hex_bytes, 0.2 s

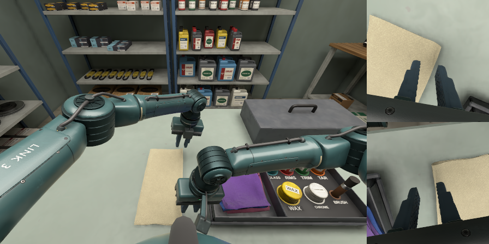R 18 475 187, -21 98 -1, -97 -21 -11, 26. L -7 476 431, -21 98 0, 97 21 11, 23. Base. Head 0 40. Camera 546, 0 64 77, 100 0 0

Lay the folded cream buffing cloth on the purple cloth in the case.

78E7EC7E685B82368FBCA7B86B38267A37E868CBDD800800800800800
